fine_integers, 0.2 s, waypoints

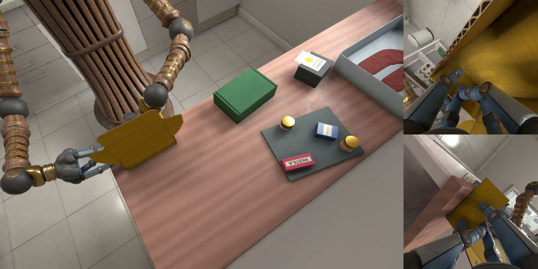R 730 -183 832, 3 90 -44, 1 44 90, 0, tips 0 30 159, 33 5 190, 0 44 192, -32 3 190. L 718 -98 820, -13 -62 -77, -4 78 -62, 0, tips 0 -20 159, 32 -6 189, 0 -28 189, -32 -3 190. Base. Camera 1218 7 1575, -42 19 -89, 54 84 -8
72974,-18262,83185,446,26479,16538,0,0,3003,15869,3325,498,18997,-34,4397,19195,-3225,323,18989,71837,-9771,81961,9,-28362,10007,0,0,-1968,15933,3221,-555,18934,20,-2814,18895,-3203,-314,18966,0,0,0

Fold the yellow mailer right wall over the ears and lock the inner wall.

73004,-18739,84795,506,26783,16085,0,0,3059,15785,3225,398,18997,-134,1097,18295,-3222,394,18987,72096,-7392,84043,242,-28364,10114,0,0,-2277,15605,3190,-481,18931,20,-3714,19095,-3184,-318,18963,-9,19,0
